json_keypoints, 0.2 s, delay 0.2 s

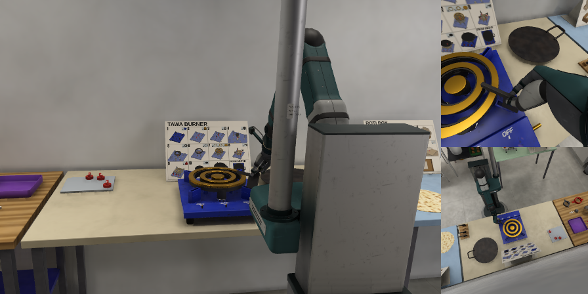R 563 86 963, 9 55 -83, 65 -66 -38, 0, tips 16 39 124, 17 58 126, 7 45 63. Base. Camera -855 432 1464, 96 -14 -26, -14 -99 3
{"arm": {"points": [552.1, 19.1, 1062.7, 556.2, 92.3, 967.1, 569.2, 79.0, 959.6], "thumb": [16.1, 38.6, 124.3], "index": [16.6, 57.6, 125.7], "middle": [6.6, 44.9, 62.8]}, "base": [0.0, 0.0, 0.000]}

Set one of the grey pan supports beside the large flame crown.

{"arm": {"points": [553.9, 22.5, 1062.5, 557.8, 95.7, 966.9, 570.8, 82.5, 959.4], "thumb": [16.9, 47.9, 121.2], "index": [18.1, 45.5, 121.3], "middle": [6.5, 44.9, 62.7]}, "base": [-0.1, 0.0, 0.000]}
